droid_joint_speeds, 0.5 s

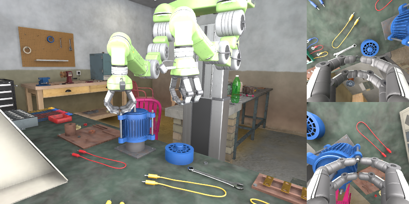R joints -21 41 5 67 106 160 161, 587 -17 172, -4 -7 -100, 85 -53 0, 7, tips 19 -10 129, 18 13 132, -18 8 129, -18 -8 129. L joints 4 -3 90 24 61 -152 124, 522 238 231, -8 4 -100, -42 -91 0, 8, tips 19 12 131, 18 -12 131, -18 -6 130, -18 6 130. Torso joints 807. Base. Camera 1076 573 356, -75 -64 -18, -65 76 1

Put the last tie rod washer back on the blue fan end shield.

[0.00, 0.00, 0.01, 0.00, -0.01, 0.01, -0.01, 0.88, -0.002, -0.007, 0.002, 0.000, 0.003, -0.002, 0.000, 0.013, 0.002, 0.000, -0.013, 0.002, 0.00, 0.00, 0.00, 0.00, 0.00, 0.00, 0.00, 1.00, 0.000, 0.000, 0.000, 0.000, 0.000, 0.000, 0.000, 0.000, 0.000, 0.000, 0.000, 0.000, 0.000, 0.000, 0.000, 0.000]
